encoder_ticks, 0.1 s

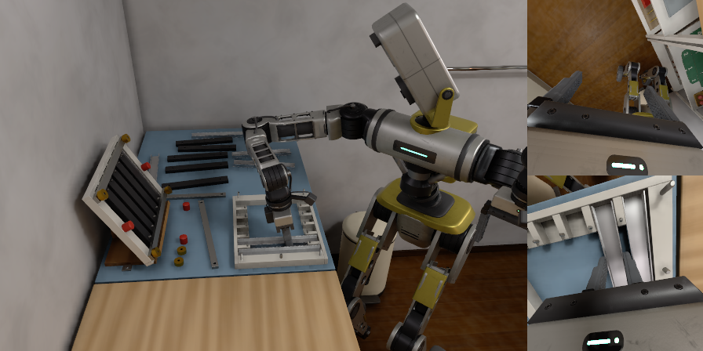R joints 74 55 -77 111 -87 91 -80, 383 -202 22, -14 14 -98, 70 72 0, 29. L joints 125 75 -91 124 117 -111 50, 300 300 222, 0 0 -100, -7 -100 0, 110. Torso joints 328. Base. Camera 1129 361 818, -64 -56 -53, -66 75 0
2887,2674,1175,3313,1054,3086,1132,29,3470,2900,1014,3456,3380,781,2619,110,328,0,0,2048

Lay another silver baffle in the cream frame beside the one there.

2886,2674,1174,3312,1052,3085,1132,39,3470,2899,1014,3456,3380,781,2619,110,327,0,0,2048
